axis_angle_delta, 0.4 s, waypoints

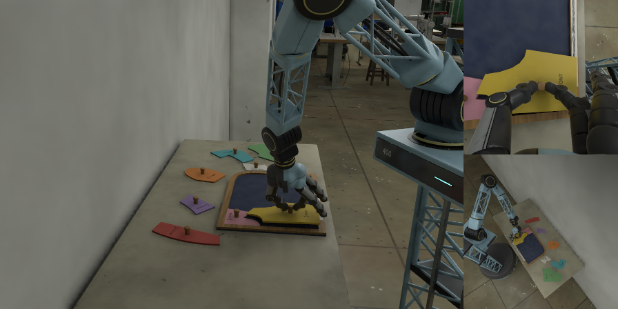R 346 -262 54, -28 -28 -92, -86 49 11, 11, tips 0 -18 176, 30 101 174, 0 17 178, -30 99 175. Camera 941 917 681, -31 -89 -34, -95 32 1

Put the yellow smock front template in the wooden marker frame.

position: 0.8 0.4 0.1; rotation: -0.92 -0.33 0.23 4.4; gripper: 0.0; thumb: 0.0 1.4 -0.6; middle: 0.0 -2.1 -1.0; ring: 0.0 0.0 0.0
